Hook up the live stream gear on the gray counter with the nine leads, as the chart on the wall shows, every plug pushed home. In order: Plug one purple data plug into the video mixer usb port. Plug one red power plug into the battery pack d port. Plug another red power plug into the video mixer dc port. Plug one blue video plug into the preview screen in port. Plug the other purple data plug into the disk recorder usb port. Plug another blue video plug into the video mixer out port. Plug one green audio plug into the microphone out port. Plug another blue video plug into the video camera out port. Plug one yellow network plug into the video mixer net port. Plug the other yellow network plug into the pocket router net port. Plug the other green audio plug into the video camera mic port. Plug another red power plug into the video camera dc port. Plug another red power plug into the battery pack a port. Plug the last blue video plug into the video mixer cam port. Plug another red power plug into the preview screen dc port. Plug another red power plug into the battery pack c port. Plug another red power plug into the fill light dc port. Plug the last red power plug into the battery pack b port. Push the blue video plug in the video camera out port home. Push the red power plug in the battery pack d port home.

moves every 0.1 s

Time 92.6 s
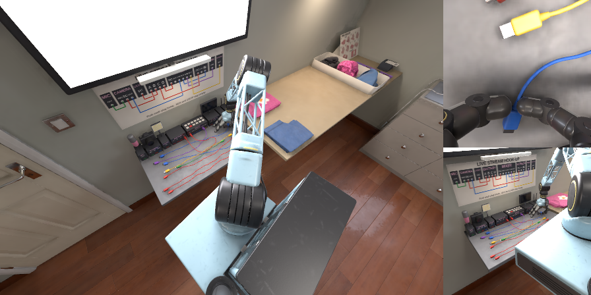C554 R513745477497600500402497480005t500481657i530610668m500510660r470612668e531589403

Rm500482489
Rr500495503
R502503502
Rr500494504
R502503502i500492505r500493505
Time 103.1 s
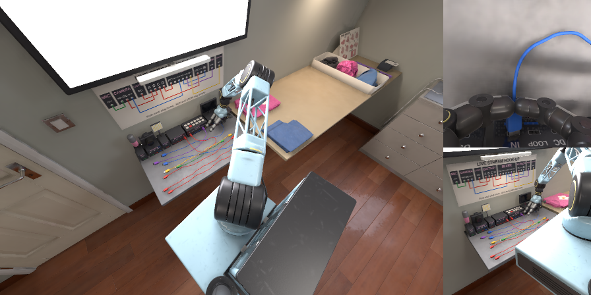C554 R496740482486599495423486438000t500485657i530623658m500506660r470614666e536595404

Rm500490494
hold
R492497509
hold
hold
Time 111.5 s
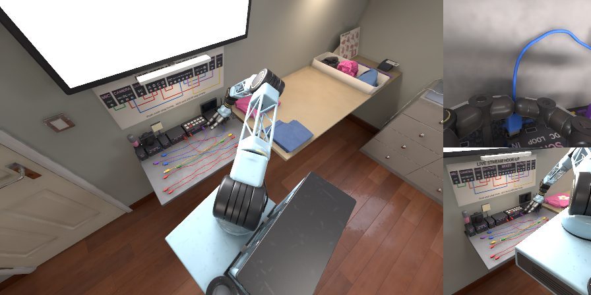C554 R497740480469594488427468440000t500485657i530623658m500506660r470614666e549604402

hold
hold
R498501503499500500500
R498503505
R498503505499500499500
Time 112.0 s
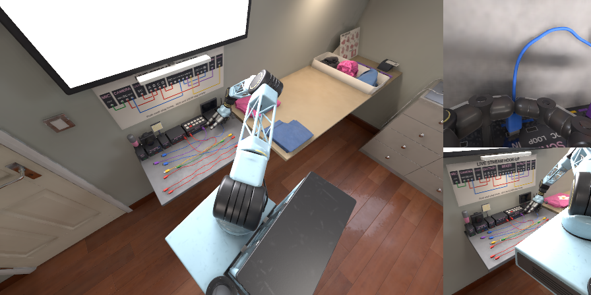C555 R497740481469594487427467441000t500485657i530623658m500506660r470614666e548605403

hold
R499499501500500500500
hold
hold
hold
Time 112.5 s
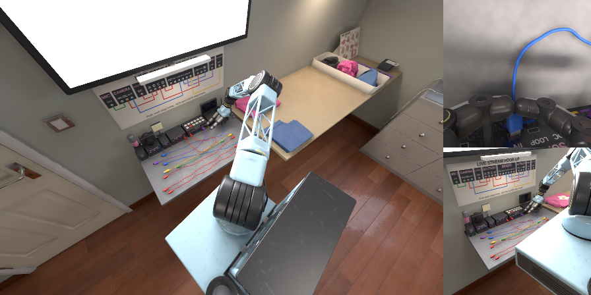C554 R497741481469594486427467441000t500485657i530623658m500506660r470614666e547606403

R501499498
R503498496
R503498497499500501500
R502497499499500502500
R501499501499500502500
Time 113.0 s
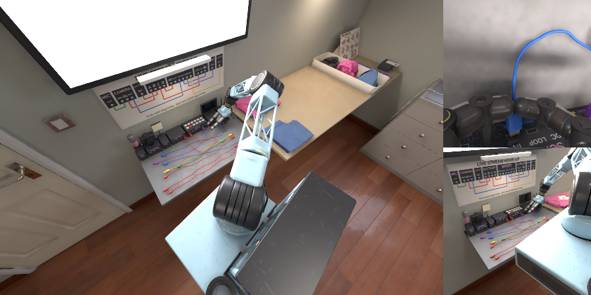C555 R498740480467593486427465441000t500485657i530623658m500506660r470614666e549606403

hold
hold
R500499500
hold
R501499500
R502499500
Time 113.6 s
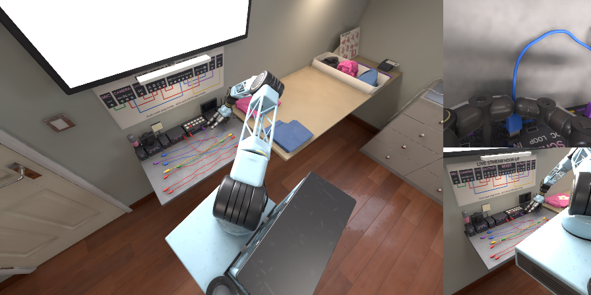C554 R498740480467593485427465441000t500485657i530623658m500506660r470614666e549606403

hold
hold
hold
R496501502
R493502504
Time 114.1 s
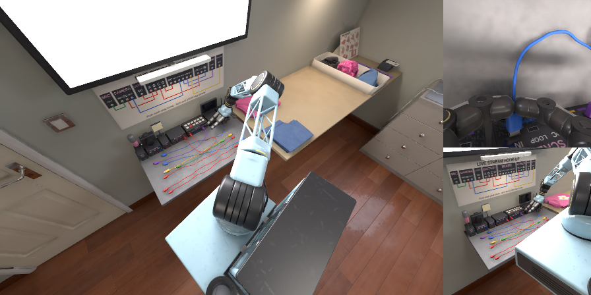C554 R497740481467593485427465441000t500485657i530623658m500506660r470614666e549606403

R494502504
R497501502500501500500
hold
hold
hold
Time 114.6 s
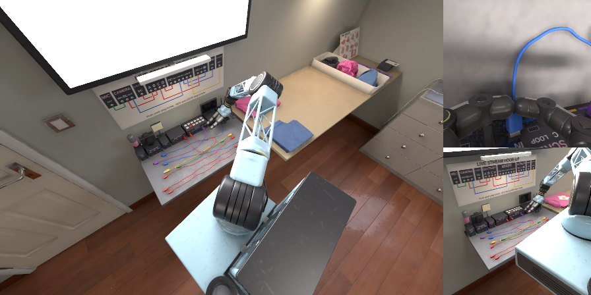C554 R497740481467593485427465442000t500485657i530623658m500506660r470614666e548607403

R498499503500499500500
R496498505
R494497506
R493495507
R493495507
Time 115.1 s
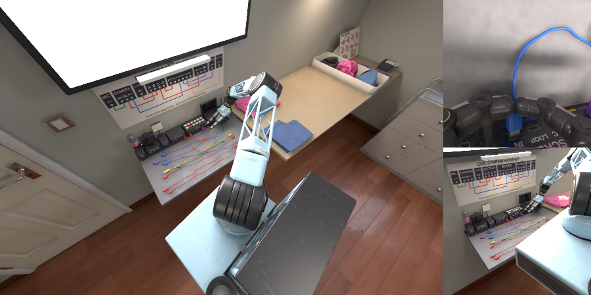C554 R496740482467593485427465442000t500485657i530623658m500506660r470614666e547608404

R493496508
R493496508
R492496508501499500500
hold
R492497508
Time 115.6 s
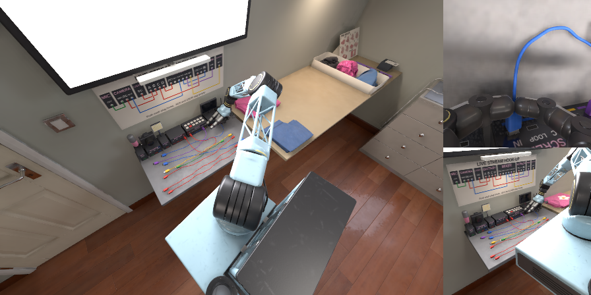C554 R496740482467593485427465441000t500485657i530623658m500506660r470614666e547607404

hold
R492497508500499500500
hold
R493497509
hold
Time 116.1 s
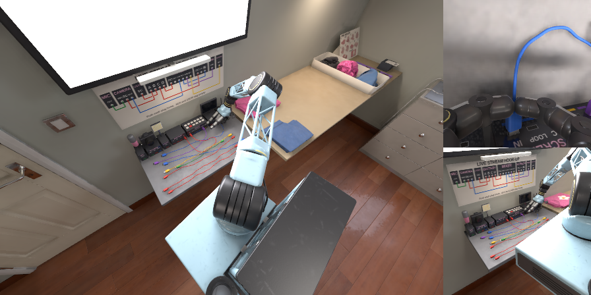C554 R496740482467593485427465442000t500485657i530623658m500506660r470614666e547607404

R493497507
R497497501
R502497495
R502501495
R502504497500499500500
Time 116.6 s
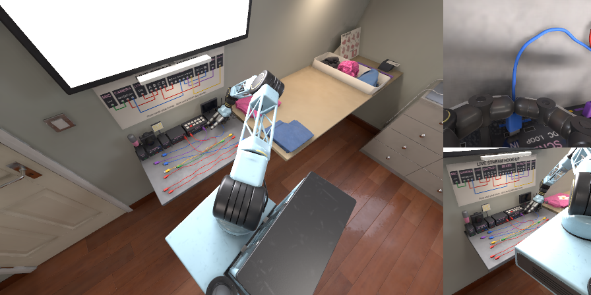C554 R497740480467593485427465441000t500485657i530623658m500506660r470614666e549606403

R502504500
hold
R502500500t500504498
hold
R500500500
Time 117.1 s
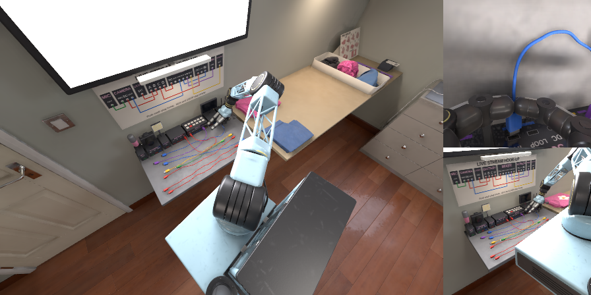C554 R498741480467593485428465441000t500485657i530623658m500506660r470614666e549607403

hold
R497500499
R497500499
hold
hold
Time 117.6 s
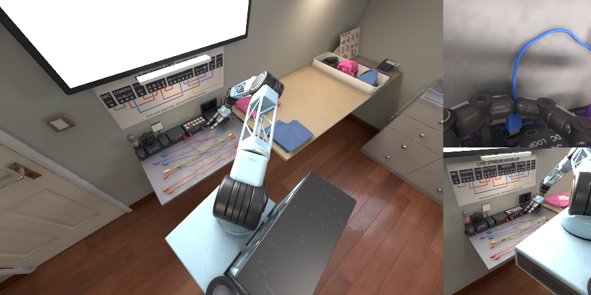C554 R497741480467593485428465441000t500485657i530623658m500506660r470614666e549607403

R501500500500500501500
R501499501
R500499503
R497499505499501500500
R496500504
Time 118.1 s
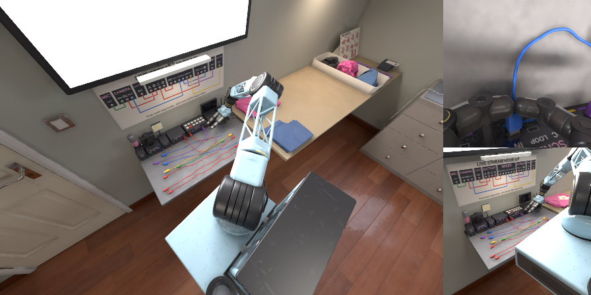C554 R497740481466593484427464442000t500485657i530623658m500506660r470614666e549608403

hold
hold
hold
R497500503
R496499505
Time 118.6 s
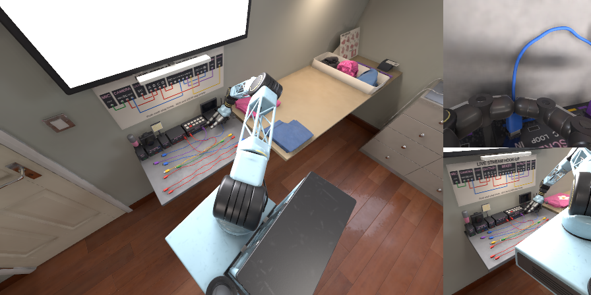C554 R496741482466593484427464442000t500485657i530623658m500506660r470614666e548608404

R495499506
R494497506
R493497506
R492497507m500492495
R491497507
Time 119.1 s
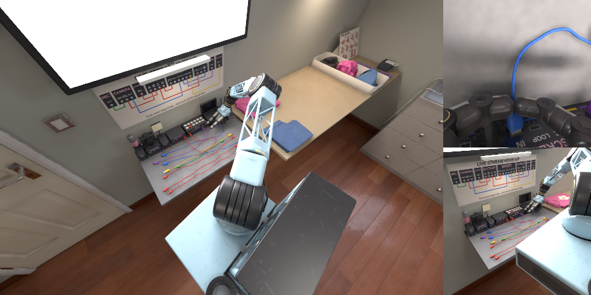C554 R496740482466593484427463442000t500484657i530623658m500506660r470614666e547609404

R491497507
hold
R491497508501499500500
hold
hold
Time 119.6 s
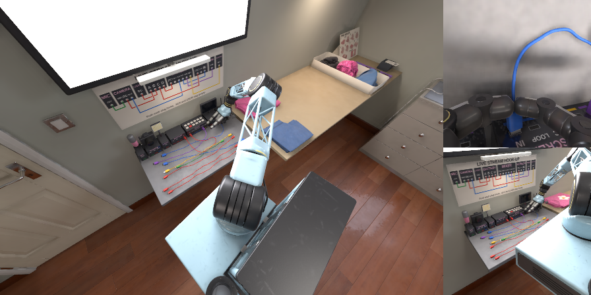C554 R496740482466593484428464441000t500484657i530623658m500506660r470614666e547609404

R493497502
R495496498
R495495497
R495496498
R495497500500500500500m500493496
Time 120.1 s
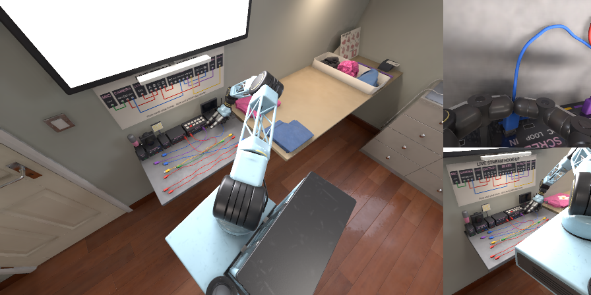C554 R496739481466593485428464441000t500483658i530623658m500505660r470614666e548607403

R497498501m500494496
R497499501m500495497
hold
hold
R496499502
R495499504499499500500
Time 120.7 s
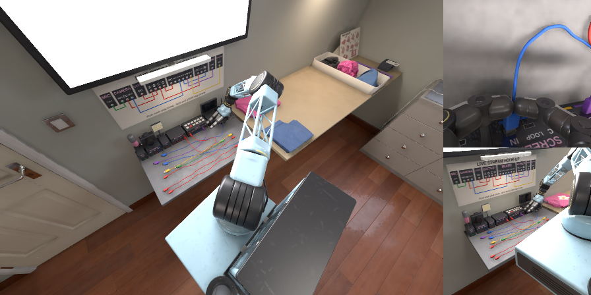C554 R496739481466593485427464442000t500484658i530623658m500505660r470614666e548607403

R493499505
R492499506
R492499506
R492499506
R490499506501498500500
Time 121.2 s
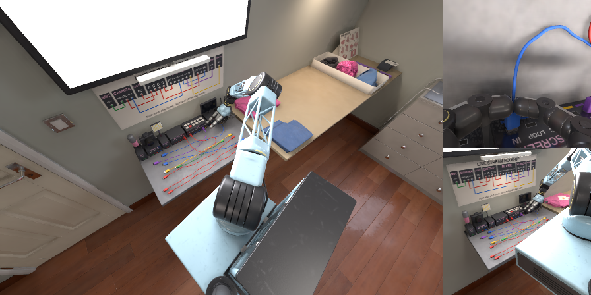C554 R495739482466593484427463442000t500484658i530623658m500505660r470614666e547608404

hold
R490499507
R489499507t500504498
hold
hold
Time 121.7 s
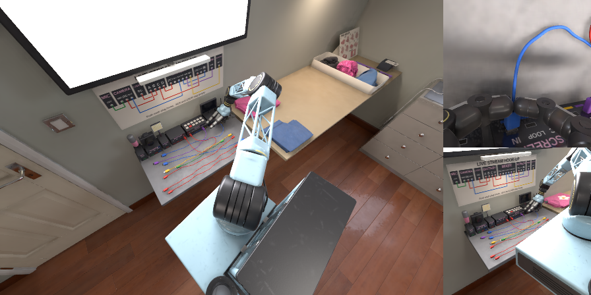C554 R495739482466593484428463441000t500483658i530623658m500505660r470614666e547608404

hold
hold
R489499508500499500500
R490499509499499501500
R490500509499499502500
R491501508499499502500
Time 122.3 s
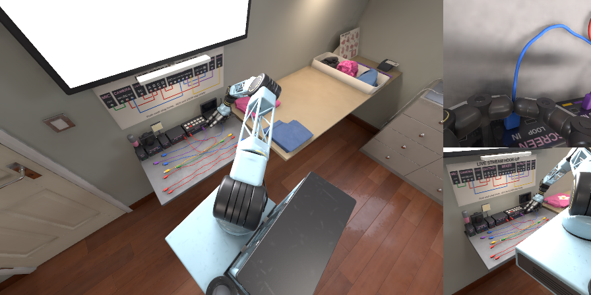C554 R495739483465592483429461442000t500483657i530623658m500506660r470614666e547610404

R494501507499499502500
R493501508498499502500
R492501509
R493501509
R493500510
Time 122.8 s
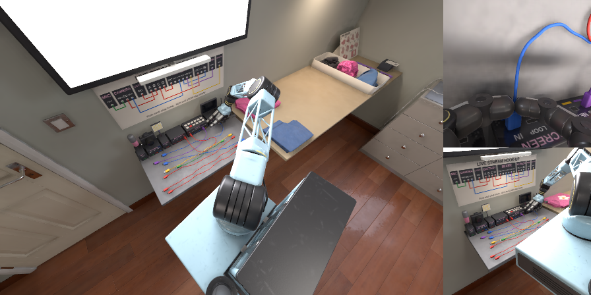C554 R495739484462591481430458443000t500485657i530623658m500507660r470614666e547613405

R492500509
hold
R492500509
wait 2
R495499505
R498498501
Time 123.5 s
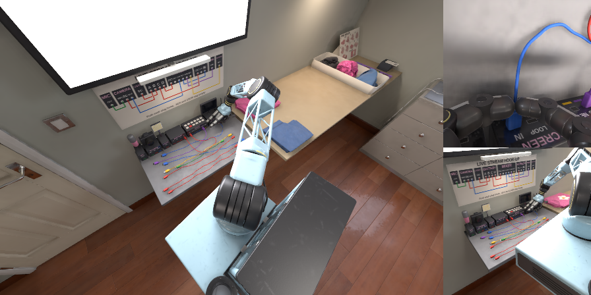C554 R495739484462591481430458442000t500485657i530623658m500507660r470614666e547613405

R499498498
R500499497
R500500497
Rm500495498
R500500499
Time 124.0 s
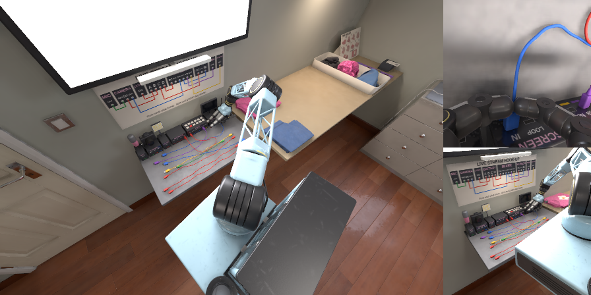C554 R496739482462591481430459442000t500484658i530623658m500505660r470614666e548611404

hold
R501500499
hold
Rt500503500m500506500r500512489
R500500499t500499500m500511500
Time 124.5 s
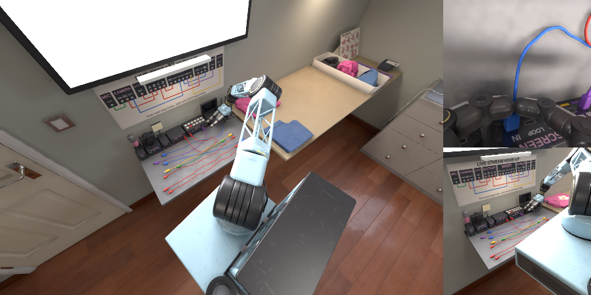C554 R496739482463591480430459442000t500485658i530623658m500507660r470617664e548611404

R499500499t500496500m500515500
Rm500509500r500509492
Rm500503500r500505496
Rr500505496
Rr500501499
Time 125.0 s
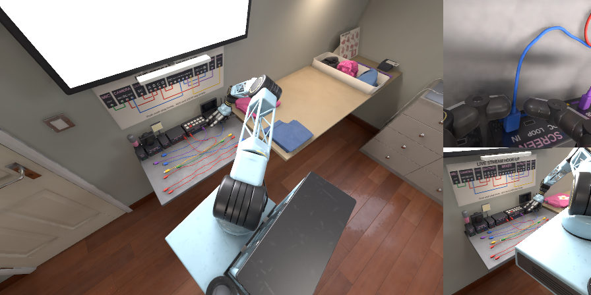C554 R495739482463591481430459442013t500481657i530623658m500517660r470625657e548611404

R501499500
R502498499r500501499
R504494499
R506490499
R507483498
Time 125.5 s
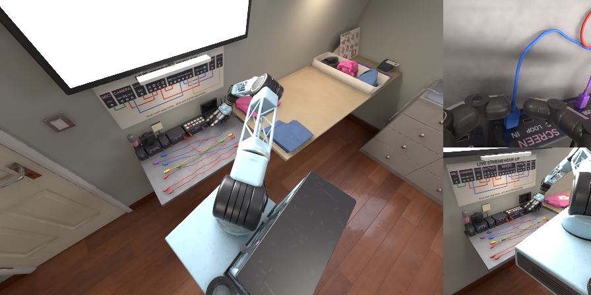C554 R497736482463591481430459442013t500480658i530623658m500517660r470623658e549609403

R507480496
R505485496
hold
hold
hold
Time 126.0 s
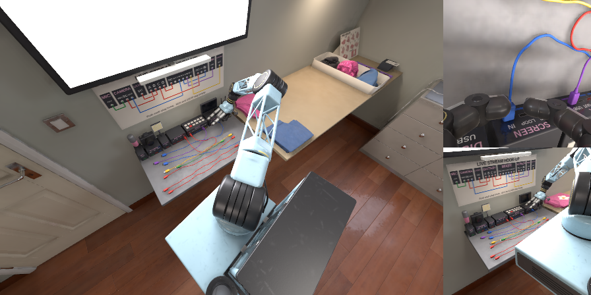C555 R499731480463591481430459442013t500480658i530623658m500517660r470623658e552604402

hold
hold
hold
R501500501
hold
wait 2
